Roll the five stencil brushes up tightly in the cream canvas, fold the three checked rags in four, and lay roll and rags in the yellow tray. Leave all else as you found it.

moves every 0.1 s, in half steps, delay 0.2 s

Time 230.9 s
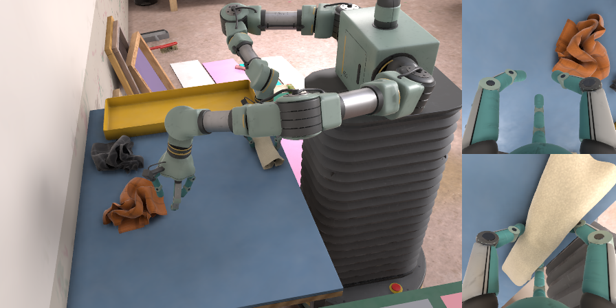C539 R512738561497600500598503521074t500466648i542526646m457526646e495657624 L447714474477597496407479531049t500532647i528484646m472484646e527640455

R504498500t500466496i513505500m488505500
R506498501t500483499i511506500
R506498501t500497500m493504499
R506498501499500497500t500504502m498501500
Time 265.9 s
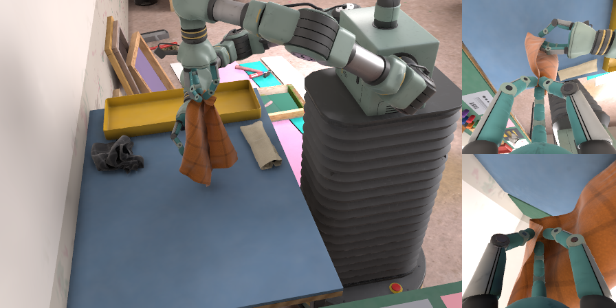C539 R458702508493547412600501492016t500484647i513508647m486508647e496677622 L471654503500600500458500591003t500508647i508494648m490495647e535604474

Rt500505500i494497500m505497500
Rt500505499i494497499m506497499
Rt500506499i494496499m506497499
Rt500507499i494495499m506496499
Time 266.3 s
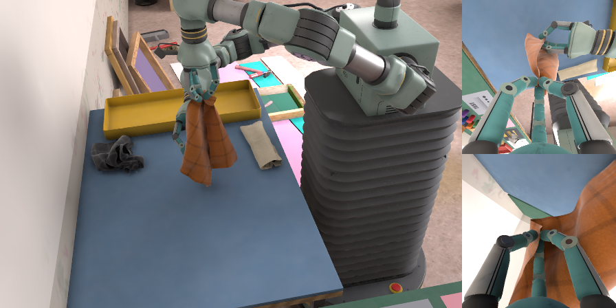C539 R458702508493547412600501492004t500489647i508505648m492505647e496677622 L471654503500600500458500591003t500508647i508494648m490495647e535604474

Rt500502499i493495498
Rt500506497i494495496m505496497
Rt500513494i486490491m512491492
Rt500518491i479487485m519488487
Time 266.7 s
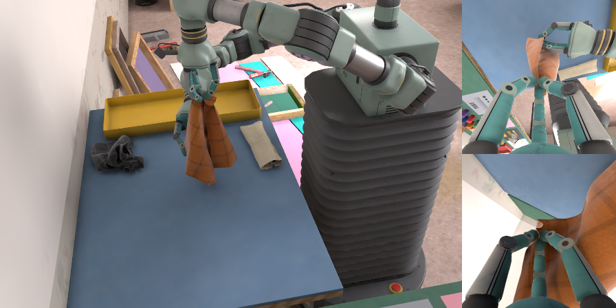C539 R458702508493547412600501492001t500490649i506505649m495505648e496677622 L471654503500600500458500591003t500508647i508494648m490495647e535604474

Rt500520489i476485482m521487484
hold
hold
R503496499
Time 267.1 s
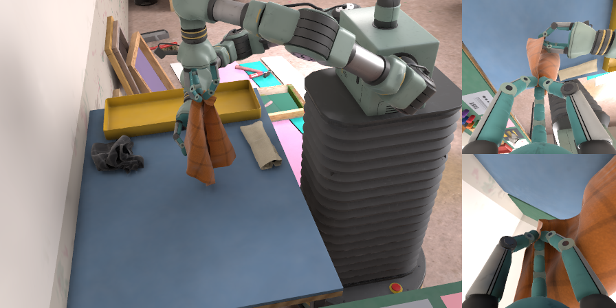C539 R458702508493547412600501492000t500491648i506506649m496504648e496677622 L471654503500600500458500591003t500508647i508494648m490495647e535604474

R501496498
hold
hold
R503496499
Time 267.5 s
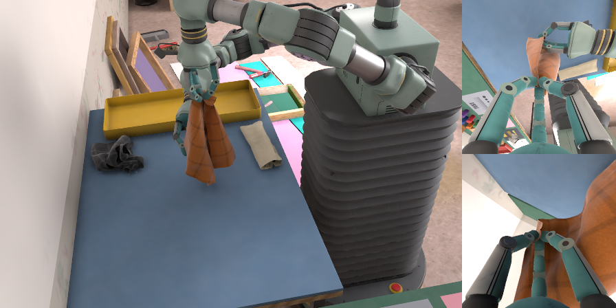C539 R458702508493547412600501492000t500491648i506506649m496504648e496677622 L471654503500600500458500591003t500508647i508494648m490495647e535604474

hold
R503496499
R503498499
R501498498
hold
R503496499
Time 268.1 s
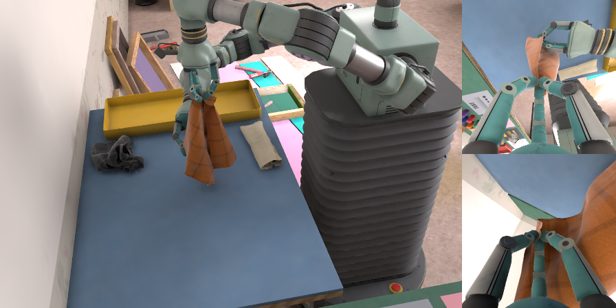C539 R458702507493547412600501492000t500491648i506506649m496504648e496677621 L471654503500600500458500591003t500508647i508494648m490495647e535604474

hold
hold
hold
hold
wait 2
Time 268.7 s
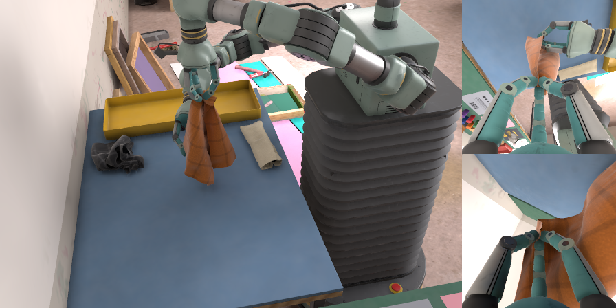C539 R458701507493547412600501492000t500491648i506506649m496504648e496677621 L471654503500600500458500591003t500508647i508494648m490495647e535604474

R502496508504500500500 L503500499500504500500
R501494519507498499500 L504502497500506500500
R499492531511498501500 L505504496500510500500
R497490542513498501500 L505504496499514502500
R498488549515496501500 L505504496501516503500
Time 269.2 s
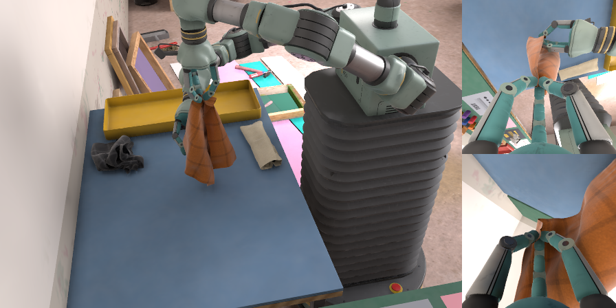C539 R457701509493549413600501493000t500491648i506506649m496504648e496676621 L471654503500600500460500592003t500508647i508494648m490495647e534604473

R497486555518494501500 L505506496502518501500
R498482558520494502500 L503508495500518500500
R499476556520494502500 L503508495500520500500
R500472555520494502500 L503506495500520500500
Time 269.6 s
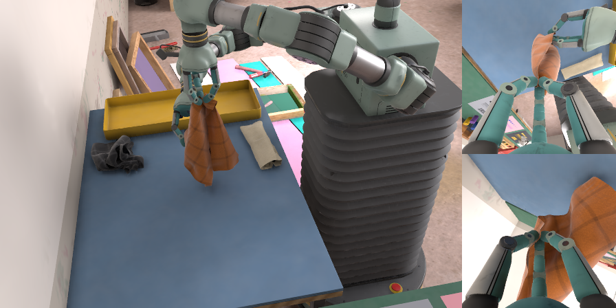C539 R456700518495557418600502495000t500491648i506506649m496504648e496671626 L471656502500600500470500595003t500508647i508494648m490495647e535605471

R501468553520494502500 L504506493500520500500
R502464551520494502500 L504506493500520500500
R505460549518494501500 L504508493500520500500
R507458545518494501500 L503508495500520500500
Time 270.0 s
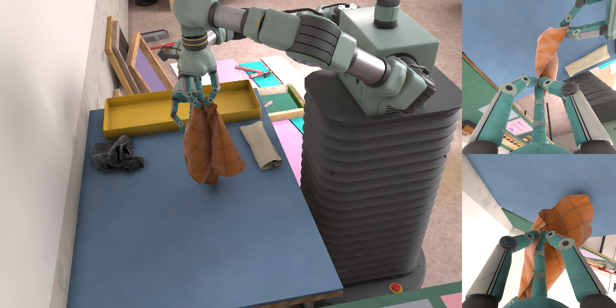C539 R456696528497567425600503499000t500491648i506506649m496504648e496663631 L471657501500600500482500598003t500508647i508494648m490495647e535605470

R506454542518494501500 L501508494500520500500
R508452539520492502500 L501506494500520500500
R509450537521492500500 L501506494500520500500
R510446531521492500500 L504506493500520500500
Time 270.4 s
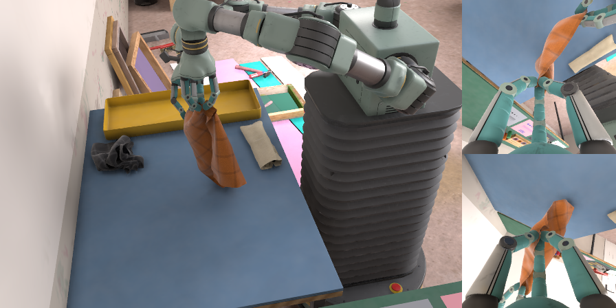C539 R457689536499574433600504503000t500491648i506506649m496504648e497653634 L471659500500600500494500600003t500508647i508494648m490495647e535606469

R512444527519492499500 L504506493500520500500
R515442522519492499500 L504506493500520500500
R514440519519494499500 L503506495500520500500
R516438513518494501500 L503508495500518500500
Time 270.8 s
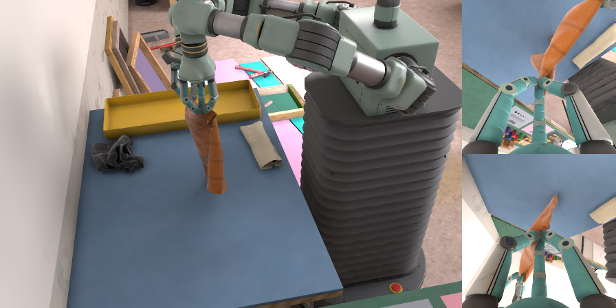C539 R458680542503582443600503508000t500491648i506506649m496504647e498643633 L471661499500600500507500600003t500508647i508494648m490495647e535607468

R518440510518492501500 L503506495499518502500
R518446505516492500500 L503506495499516502500
R514454503514494499500 L502504496502516501500
R511464501510496499500 L502504496502512501500
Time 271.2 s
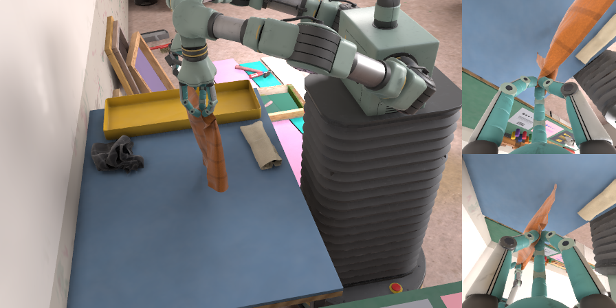C539 R461670545505588452599502513000t500491648i506505649m496504647e499632630 L470662498500600500518500598003t500508647i508494648m490495647e535608467

R508472502507498499500 L502502496500508500500
R506482501504498500500 L503500499
L504498502500502500500
hold
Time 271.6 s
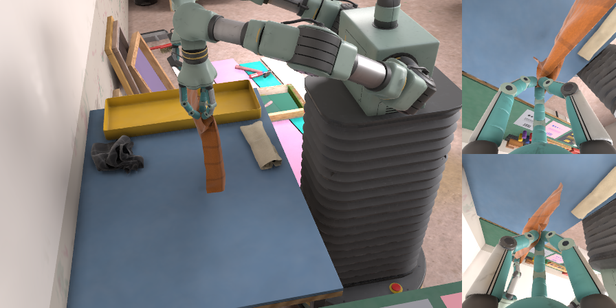C539 R462664545507590458599500516000t500491648i506505649m496504647e500626625 L470663497500600500525500597003t500508647i508494648m490495647e535609466

R504498502
L503498499
hold
hold
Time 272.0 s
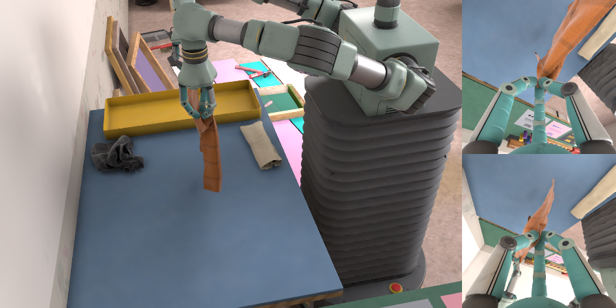C539 R462663545507591459599500516000t500491648i506505649m496504647e501625625 L470663497500600501526500597003t500508647i508494648m490495647e535609466

hold
hold
hold
hold
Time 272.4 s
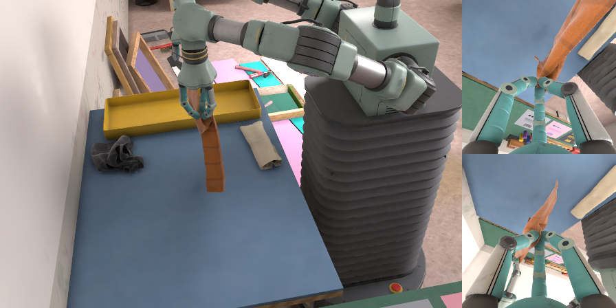C539 R462663545507591459599500516000t500491648i506505649m496504647e501625625 L470663497500600501526500597003t500508647i508494648m490495647e535609466

hold
hold
hold
hold
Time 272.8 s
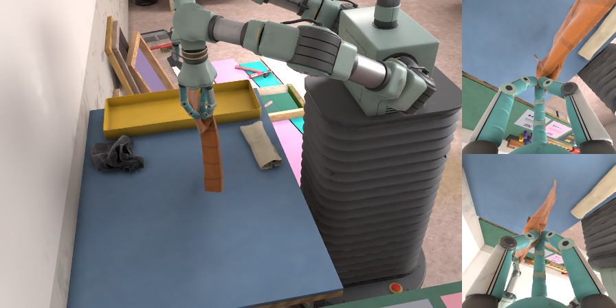C539 R462663545507591459599500516000t500491648i506505649m496504647e501625625 L470663497500600501526500597003t500508647i508494648m490495647e535609466

hold
hold
hold
hold
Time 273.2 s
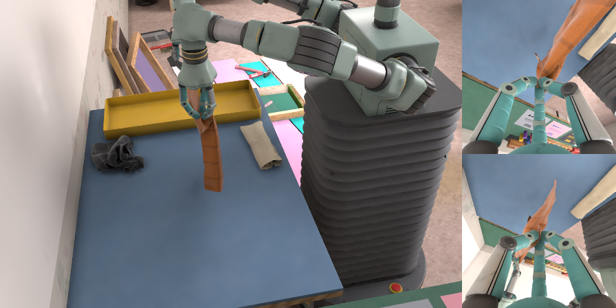C539 R462663546507591459599500516000t500491648i506505649m496504647e501625625 L470663497500600501526500597003t500508647i508494648m490495647e535609466

hold
hold
hold
hold
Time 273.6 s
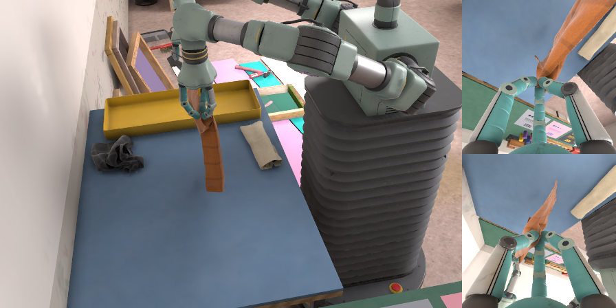C539 R462663546507591459599500516000t500491648i506505649m496504647e501625625 L470663497500600501526500597003t500508647i508494648m490495647e535609466

hold
hold
hold
hold
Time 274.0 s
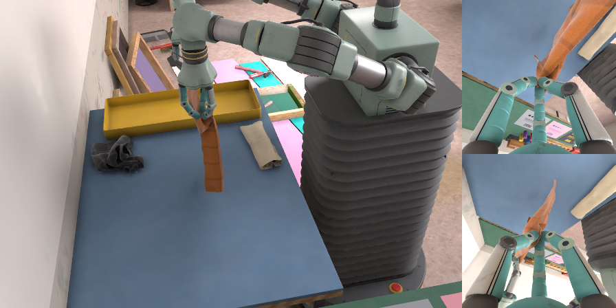C539 R462663545507591459599500516000t500491648i506505649m496504647e501625625 L470663497500600501526500597003t500508647i508494648m490495647e535609466

hold
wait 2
R505492496 L504498497
R506484489 L505500496
R506472481 L505502491
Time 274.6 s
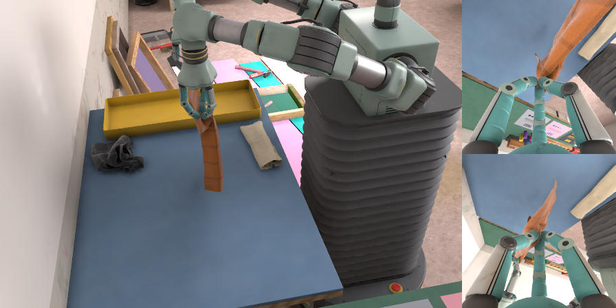C539 R462663545507591459599500516000t500491648i506505649m496504647e501625625 L470663497500600501526500597003t500508647i508494648m490495647e535609466

R507464474 L507504488
R508456468 L506506485
R509454466 L507508483
R510450465 L505508482498500499500
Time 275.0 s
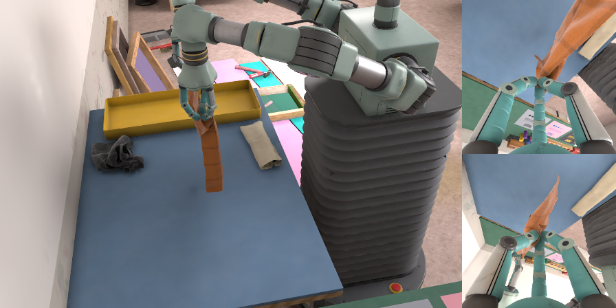C539 R463659543507591459599500516000t500491648i506505649m496504647e501623621 L471664496500600501526500597003t500508647i508494648m490495647e535609465

R510450465 L505508482
R510450465 L505506482
R510452465 L507506483
R510456469 L506506485
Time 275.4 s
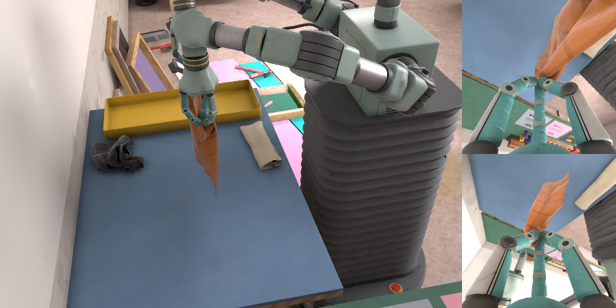C539 R464651536507591459599500516000t500491648i506505649m496504647e503618614 L471666492500600500526500597003t500508647i508494648m490495647e536610463

R509462475 L505504487
R508470482 L505504491
R505478487 L504502493
L504500497
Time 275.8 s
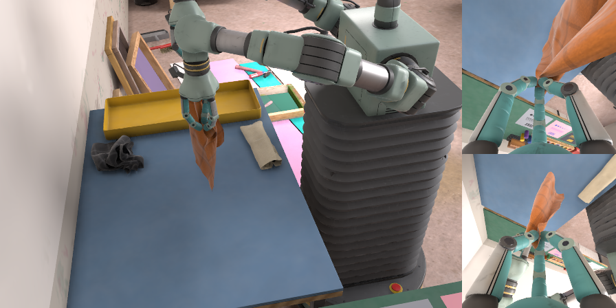C539 R465643530507591459599500516000t500491648i506506649m496504647e505613605 L472667489500600500526500597003t500508647i508494648m490495647e536611461

hold
hold
hold
Lt500484490i479514485m520510487
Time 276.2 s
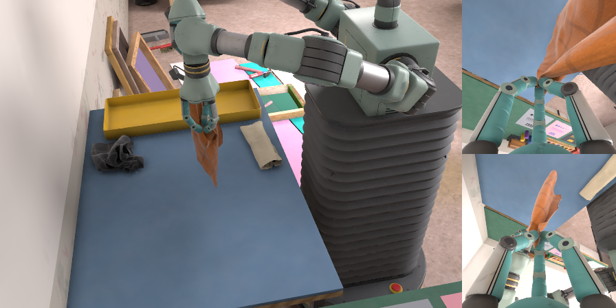C539 R465641528507591459599500516000t500491648i506506649m496504647e506612602 L472668488500600500526500597003t500508647i508494648m490495647e537611460

Lt500494495i489508491m511505493
Lt500511499i506498497m495496498
Lt500521500i517491499m485490500
Lt500522500i519489500m482488501
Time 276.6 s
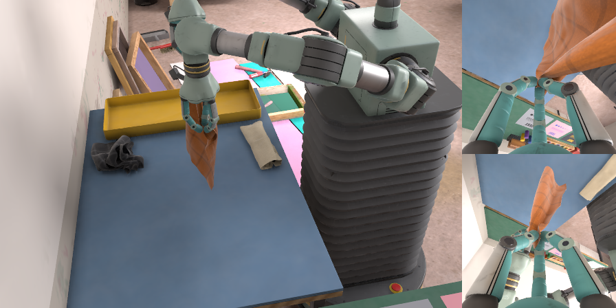C539 R465641528507591459599500516000t500491648i506506649m496504647e506612602 L472668488500600500526500597004t500508647i508494648m490496646e537611460

Lt500513501i514492502m487492502
Lt500504500i506497501m495497501
hold
hold
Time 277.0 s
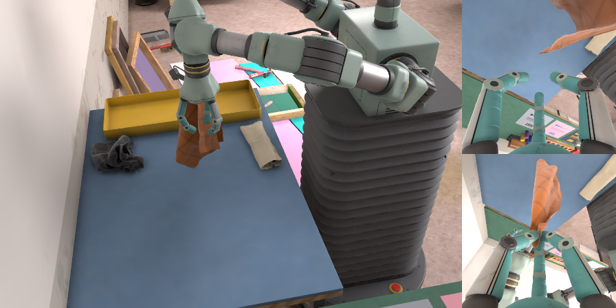C539 R465641528507591459599500516000t500491648i506506649m496503647e506612602 L472668488500600500526500597043t500530646i525485646m475486646e537611460

hold
hold
hold
hold
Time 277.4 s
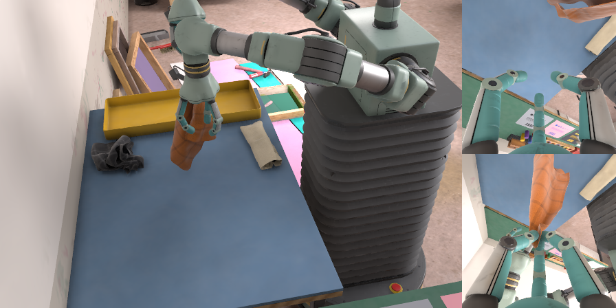C539 R465641528507591459599500516000t500491648i506506649m496503647e506612602 L472668488500600500526500597045t500530647i526485647m474485647e537611460

hold
L503498504
L502496505
hold
